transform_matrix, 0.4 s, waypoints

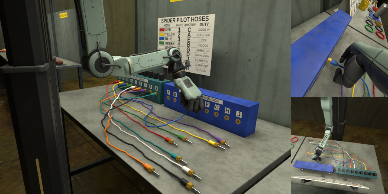R 509 61 60, 8 26 -96, 38 -90 -21, 12, tips 22 34 129, 23 78 130, 7 52 89, -14 49 80. Base. Camera 69 -822 415, 24 93 -29, 97 -25 0
matrix: 0.921 0.382 0.080 0.509 0.351 -0.900 0.258 0.061 0.171 -0.209 -0.963 0.060; gripper: 0.012; thumb: 0.022 0.034 0.129; index: 0.023 0.078 0.130; middle: 0.007 0.052 0.089; ring: -0.014 0.049 0.080
base: 0.000 0.000 0.000

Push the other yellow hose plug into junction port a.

matrix: 0.958 0.267 0.105 0.498 0.235 -0.940 0.248 0.046 0.165 -0.213 -0.963 0.095; gripper: 0.011; thumb: 0.022 0.035 0.129; ring: -0.014 0.049 0.079
